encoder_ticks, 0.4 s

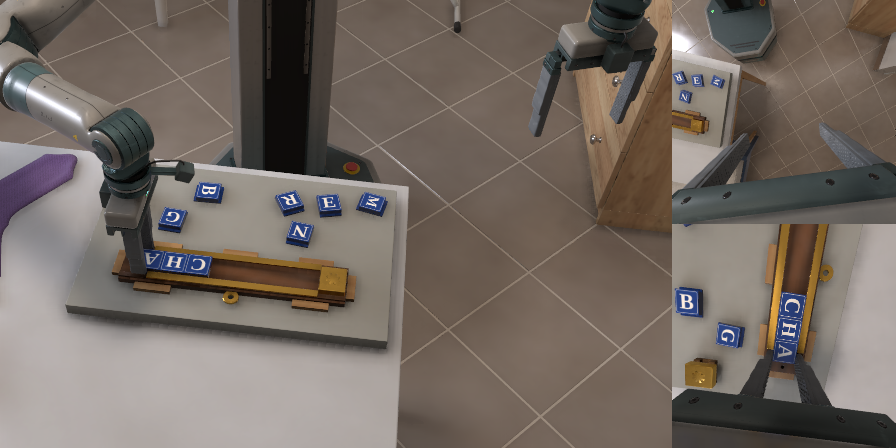R joints 57 56 -56 98 73 -97 147, 592 -412 55, 0 0 -100, 93 -37 0, 40. L joints 108 34 -95 76 -77 99 -138, 699 256 319, 0 0 -100, 0 100 0, 128. Torso joints 675. Base. Camera 1513 -417 1133, -63 23 -74, 28 96 6
2692,2689,1410,3168,2878,941,3724,40,3277,2437,967,2908,1172,3170,476,128,675,0,0,2048

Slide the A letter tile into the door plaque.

2692,2688,1410,3166,2878,940,3723,57,3277,2437,967,2908,1172,3170,476,128,675,0,0,2048
